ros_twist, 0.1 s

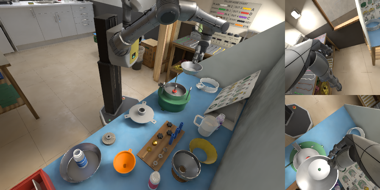R 590 -138 1079, -11 -66 -74, 12 73 -67, 0, tips 17 42 133, 25 56 135, 5 54 135, -11 47 60. L 385 555 1197, 0 0 -100, -100 0 0, 104, tips 9 10 133, 25 -112 135, 7 -113 135, -11 -113 131. Base. Camera 473 -1026 1464, -18 74 -65, 95 29 7

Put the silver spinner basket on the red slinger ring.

right_twist: {linear: {x: -0.118, y: -0.121, z: -0.111}, angular: {x: 0.00, y: -0.01, z: -0.67}}
right_gripper: {position: 0.000}
right_thumb: {thumb_x: 0.000, thumb_y: 0.000, thumb_z: 0.000}
right_index: {index_x: 0.000, index_y: 0.000, index_z: 0.000}
right_middle: {middle_x: 0.000, middle_y: 0.000, middle_z: 0.000}
right_ring: {ring_x: 0.000, ring_y: 0.000, ring_z: 0.000}
left_twist: {linear: {x: 0.000, y: 0.000, z: 0.000}, angular: {x: 0.00, y: 0.00, z: 0.00}}
left_gripper: {position: 0.104}
left_thumb: {thumb_x: 0.000, thumb_y: 0.000, thumb_z: 0.000}
left_index: {index_x: 0.000, index_y: 0.000, index_z: 0.000}
left_middle: {middle_x: 0.000, middle_y: 0.000, middle_z: 0.000}
left_ring: {ring_x: 0.000, ring_y: 0.000, ring_z: 0.000}
cmd_vel: {linear: {x: 0.000, y: 0.000}, angular: {z: 0.00}}
